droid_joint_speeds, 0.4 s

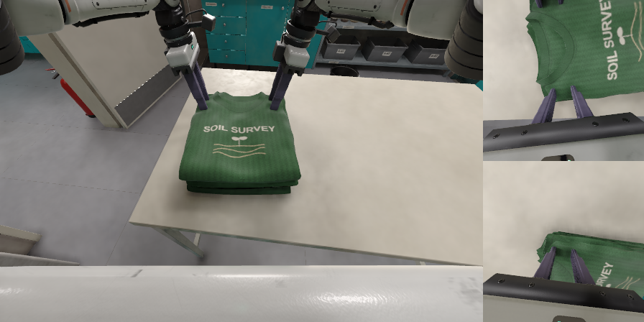R joints 106 9 -123 43 -47 79 116, 615 -103 880, -3 18 -98, -100 0 3, 38. L joints 107 10 -126 45 -45 78 115, 615 119 881, -3 -17 -98, -100 0 3, 38. Torso joints 266. Base. Head 0 55. Camera 141 0 1224, 58 0 -82, 0 -100 0

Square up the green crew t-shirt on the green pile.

[-0.02, -0.03, 0.00, -0.06, 0.01, 0.03, -0.02, 0.75, -0.01, 0.00, 0.00, 0.00, 0.00, 0.00, 0.00, 0.78, 0.000, 0.000, 0.000, 0.000, 0.00, 0.00]
